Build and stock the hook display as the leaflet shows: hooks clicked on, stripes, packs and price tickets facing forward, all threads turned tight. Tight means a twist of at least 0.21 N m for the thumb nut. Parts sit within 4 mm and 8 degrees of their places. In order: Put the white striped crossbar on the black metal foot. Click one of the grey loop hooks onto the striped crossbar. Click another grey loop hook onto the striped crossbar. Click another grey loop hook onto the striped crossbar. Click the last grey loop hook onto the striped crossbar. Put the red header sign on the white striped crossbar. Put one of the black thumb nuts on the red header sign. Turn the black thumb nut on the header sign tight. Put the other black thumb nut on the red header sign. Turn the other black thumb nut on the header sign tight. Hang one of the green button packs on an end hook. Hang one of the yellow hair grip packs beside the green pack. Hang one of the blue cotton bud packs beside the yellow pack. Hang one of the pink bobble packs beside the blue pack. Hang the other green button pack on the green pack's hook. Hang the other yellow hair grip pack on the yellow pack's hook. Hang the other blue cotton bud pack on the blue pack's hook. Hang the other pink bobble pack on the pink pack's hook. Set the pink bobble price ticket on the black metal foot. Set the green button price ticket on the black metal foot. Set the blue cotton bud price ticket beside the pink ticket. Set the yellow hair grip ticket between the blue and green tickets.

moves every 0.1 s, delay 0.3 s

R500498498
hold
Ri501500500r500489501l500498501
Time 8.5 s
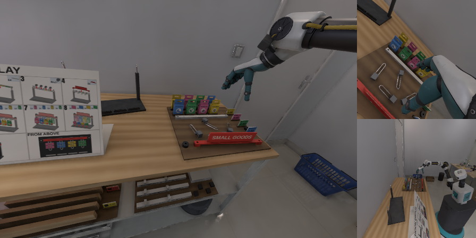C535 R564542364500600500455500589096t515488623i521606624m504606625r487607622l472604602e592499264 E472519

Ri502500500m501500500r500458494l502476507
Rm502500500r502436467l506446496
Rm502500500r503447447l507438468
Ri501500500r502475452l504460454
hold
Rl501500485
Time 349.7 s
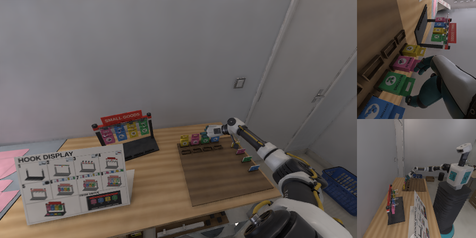C535 R553644406486566574402500482062t515508624i524585625m506585625r490540566l478539560e592598299 E469533

R499498499501500500500
hold
hold
R499504504
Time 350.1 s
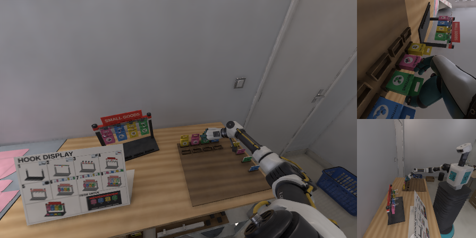C535 R553648407486566574402500481062t515508624i524585625m506585625r490540566l478539560e591601300 E469533

R498511508
R496512509
R497508507
R498504503
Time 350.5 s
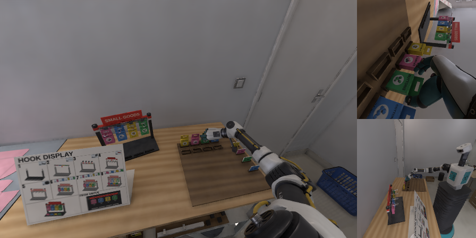C535 R553650409486565574402500481062t515508624i524585625m506585625r490540566l478539560e587604302 E469533

hold
hold
hold
Rt500506500i500494500m501495500
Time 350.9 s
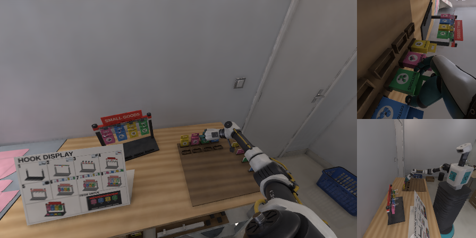C535 R552653412485565574402499481062t515508624i524585625m505585625r490540566l478539560e583606304 E469533

hold
Rt500506500
Rt500501500i500499500m501501500
Rt501511499i500495500m500497500r500500499l501500499
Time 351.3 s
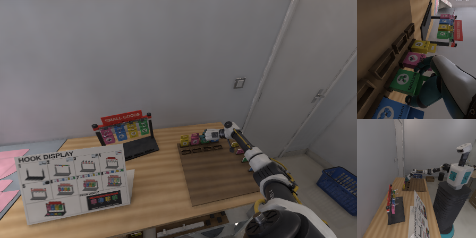C535 R552653412485565574402499481058t515510624i524583625m505584625r490540566l478539560e583606304 E469533

Rt502522497i499489499m500492498r500500497l501500497
R499496499t503529494i499486498m500488497
R499486499t503526495r500500497
R500473496499499499500t502524496i499486498m500488498r500500497l501500498
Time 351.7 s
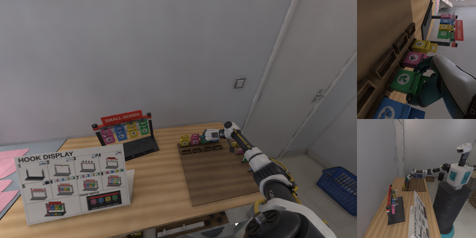C535 R552654411486565574402500481052t515513624i524580625m506581625r490540566l479539559e583606304 E469533

R501462485496497497500t501519497i499489499m500491499l501500498
R499456472492494495500t501515498i499491499m500493499r500500497l500500498
R488452466490492494500t501511498i499493499m500495499r500500497l500500498
R476450467491492495500t501508499i499495499m500496499l500500498
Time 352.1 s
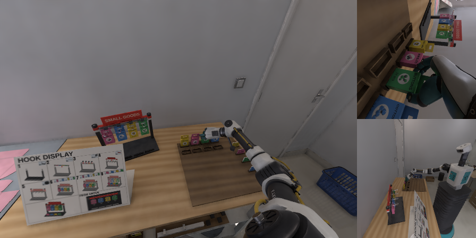C535 R552647410486567573402501480050t515515624i524580625m506580625r490540562l479539556e588601302 E469533

R464451472493493497500t501506500i500496500m500497500r500501498l500501498
R456454476495493498500t501508500i500495500
R452457479498494499500t501512499i500494500m499496499
R451459480500496501500t501514498i499492499m499494499r500501499l500501499
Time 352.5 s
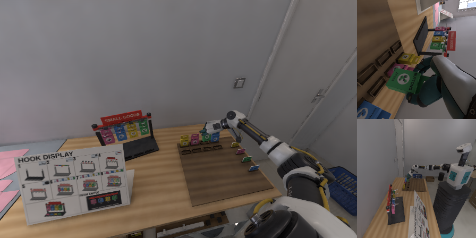C535 R545628397484576563405505470051t515514624i524580625m506580625r490540559l479539553e598585301 E469533

R455464482500497502500
R459469485501497502500m500495499r499501499l500501499
R465477489502497502500t500512498i500493499r499501499l500501499
R471482491502498502500
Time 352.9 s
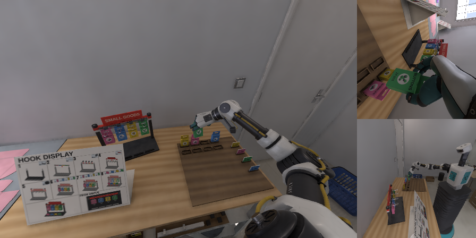C535 R526610388480578559407505463051t516514624i524580625m506580625r490541558l478541552e593589304 E469533

R484489495t500511499i500494500m500496499r500501499
R494495498r500501499
Rt501511499
hold
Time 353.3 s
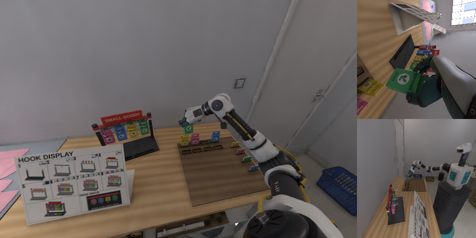C535 R513602384476576560408503460051t515514624i524579625m506580625r490542557l478542551e584597308 E469533

hold
R499503499e503501499
R499510499e504508499
R499518499e505514500
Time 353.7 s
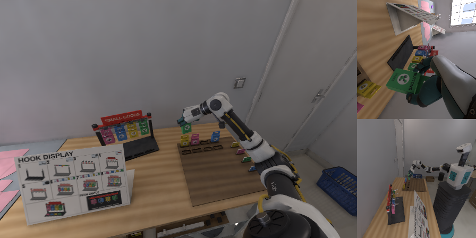C535 R512601384476576560408503460051t515514624i524580626m506580625r490543556l478542551e584597309 E469533

R499524499e506518500
R499525499e507518499
R499524499e507517500
R499522499500500500500e507515500
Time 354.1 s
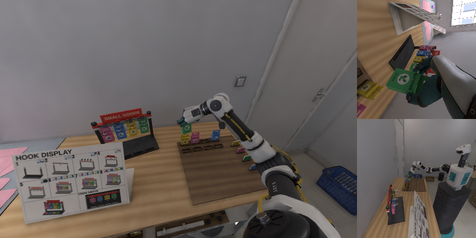C536 R513603383476576560408503460051t515514624i524580626m506580625r490543556l478542551e586598307 E469533

R500519499e507513500
R500518499e508511500
R499520499e508511500
R499518499e508509500
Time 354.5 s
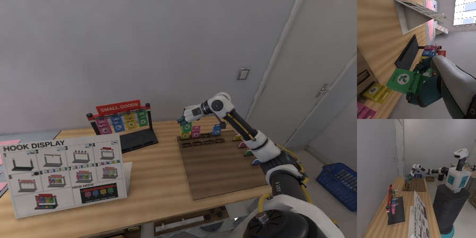C537 R515603380477576560408503460051t515514624i524580626m506580625r490543556l478542551e590594304 E469533

R499517498e509506500
R500515498e510503500
R500509498e510499501
hold
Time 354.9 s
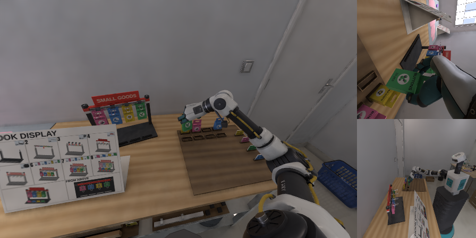C539 R517602377477576560408503460051t515514624i524580626m506580625r490543556l478542551e595589301 E469533

R499497499
hold
hold
hold
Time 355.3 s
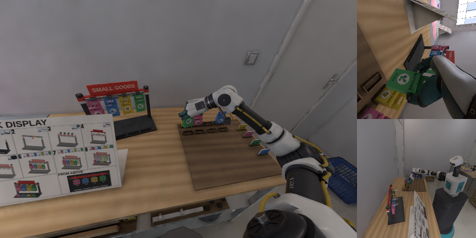C540 R519598374477576560408503460051t515514624i524580626m506580625r490543556l478542551e600581298 E469533

R489500500501499502500
R476499502502499503500
R464498503503499503500
R457497504503499503500
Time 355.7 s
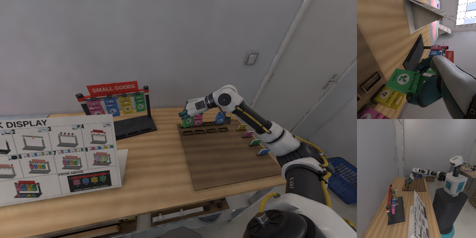C540 R519598374476576560408503460051t515514624i524580626m506580625r490543556l478542551e598584299 E469533

R451496505503498503500
R447495505503498503500
R444494505503499503500
R440494505503500502500
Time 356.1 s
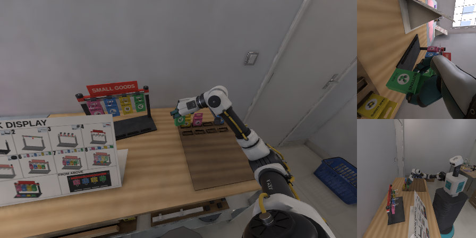C540 R503598376471573563409500458051t515514624i524580626m506580625r490543556l478542551e572606306 E469533

R440494505503500502500
R444495505503501501500
R452495506503501501500
R460495507503501500500
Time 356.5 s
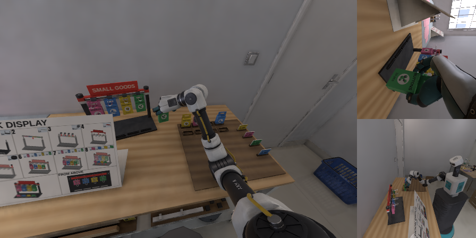C540 R479596379467569565410498457051t515514624i524580626m506580625r490543556l478542551e536614309 E469533

R470497509503502500500
R480500510
R490501508
R496500504
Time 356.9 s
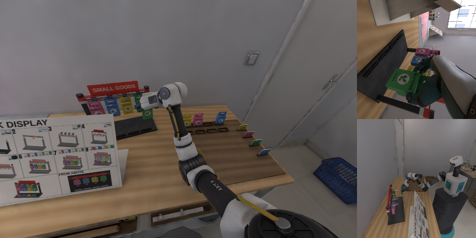C540 R460594383468566567409499458051t515514624i524580626m506580625r490543556l478542551e515611307 E469533

hold
hold
hold
R497498504
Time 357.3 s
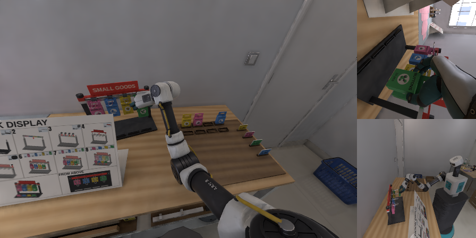C540 R456595386468566568409499459051t515514624i524580626m506580625r490543556l478542551e513610307 E469533

R494498511499499499500
R492498516
R492500516
R493501514
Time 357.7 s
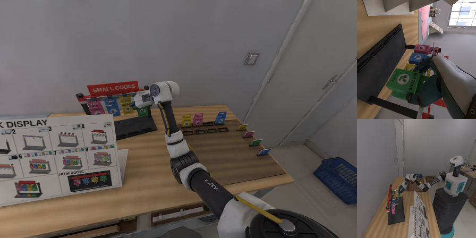C540 R455595389468566568409499458051t515514624i524580626m506580625r490543556l478542551e512607308 E469533

R494500511
R497499506
R499499501t502510499
hold
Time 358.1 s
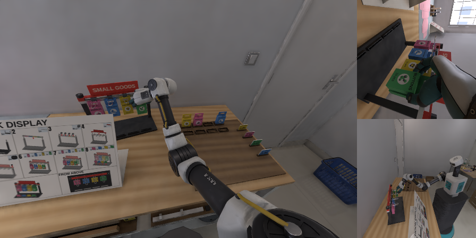C540 R452596395468567567409499458051t515514624i524580626m506580625r490543556l478542551e510602311 E469533

hold
Rt501508500i499495500m500497500
R499499499t500503500i500498500m500499500
R499500499t499499500i500501500m500501500
